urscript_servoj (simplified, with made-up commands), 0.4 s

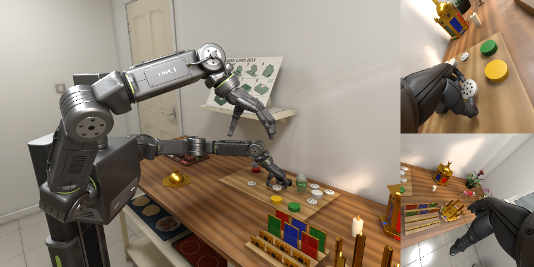R joints 151 15 -130 66 126 -73 37, 568 -107 1299, 0 0 -100, 100 0 0, 81, tips 13 -10 103, 18 89 104, 3 90 105, -11 90 102, -24 88 86. L joints 69 49 -62 65 72 -57 1, 667 365 897, 0 0 -100, -98 19 0, 23, tips 13 -15 91, 14 -63 91, 6 -37 58, -8 -34 52, -18 -33 47. Torso joints 671. Base. Camera 597 -741 1491, -23 93 -29, 97 22 -5
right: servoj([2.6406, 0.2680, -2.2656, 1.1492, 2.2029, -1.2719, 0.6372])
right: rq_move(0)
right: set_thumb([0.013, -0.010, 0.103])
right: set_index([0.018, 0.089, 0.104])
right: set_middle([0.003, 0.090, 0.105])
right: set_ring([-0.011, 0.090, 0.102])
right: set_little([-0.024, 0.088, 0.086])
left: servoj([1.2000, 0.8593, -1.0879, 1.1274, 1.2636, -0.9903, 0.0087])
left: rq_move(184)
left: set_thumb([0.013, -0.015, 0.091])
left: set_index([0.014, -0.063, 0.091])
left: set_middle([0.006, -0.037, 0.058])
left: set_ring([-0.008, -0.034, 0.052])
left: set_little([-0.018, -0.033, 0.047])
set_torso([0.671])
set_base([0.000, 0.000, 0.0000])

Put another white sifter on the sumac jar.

right: servoj([2.6398, 0.2693, -2.2665, 1.1530, 2.2018, -1.2689, 0.6390])
left: servoj([1.1265, 1.1835, -1.0819, 1.4319, 1.3008, -0.9800, 0.1715])
left: rq_move(231)
left: set_thumb([0.013, -0.017, 0.090])
left: set_index([0.015, -0.059, 0.090])
left: set_middle([0.006, -0.037, 0.056])
left: set_ring([-0.008, -0.035, 0.050])
left: set_little([-0.018, -0.034, 0.045])
set_torso([0.672])
set_base([0.000, 0.000, -0.0004])
